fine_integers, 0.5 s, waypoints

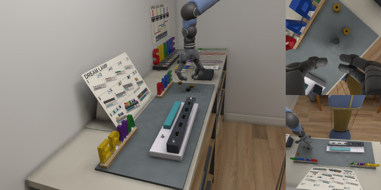R 607 -358 959, 0 0 -100, -84 -54 0, 29, tips 0 -27 159, 15 25 160, -15 25 160. Base. Camera 373 836 1392, 37 -84 -39, -92 -37 -9
60717,-35777,95898,-27530,15122,80,2912,0,-2679,15880,1517,2507,15972,-1517,2459,16026,0,0,0

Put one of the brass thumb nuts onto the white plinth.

61971,-46069,91536,-28612,12978,-5,2904,0,-2641,15870,1517,2507,15930,-1517,2445,16035,4,3,-1
